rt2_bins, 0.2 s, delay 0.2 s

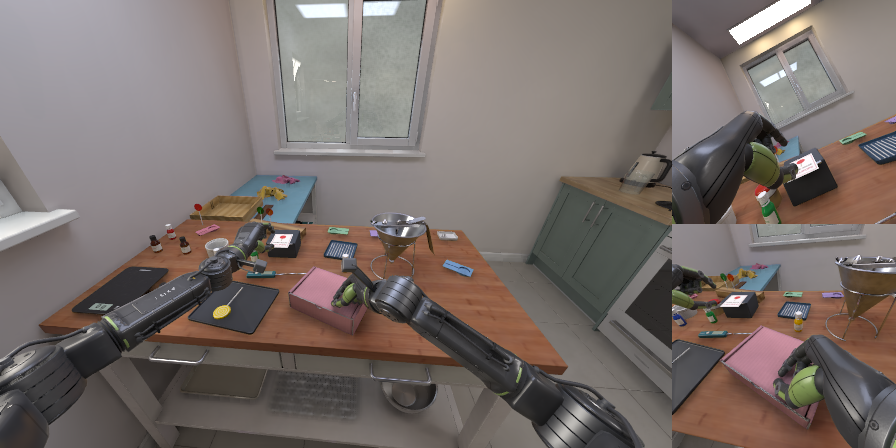R 551 36 66, 10 63 -77, 99 -16 0, 0, tips 17 37 122, 17 56 123, 6 43 69, -10 40 61, -21 40 55. L 737 257 126, 77 -25 -59, -62 -2 -79, 18, tips 16 -24 124, 15 -70 125, 7 -43 74, -10 -40 66, -21 -39 60. Base. Camera 113 8 521, 88 6 -47, 7 -100 0

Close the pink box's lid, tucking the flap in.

0 128 128 128 128 128 128 192 127 126 128 127 131 128 128 128 128 128 128 129 128 128 128 128 128 128 128 128 128 209 128 128 128 128 128 128 128 128 128 128 128 128 128 128 128 128 128 128
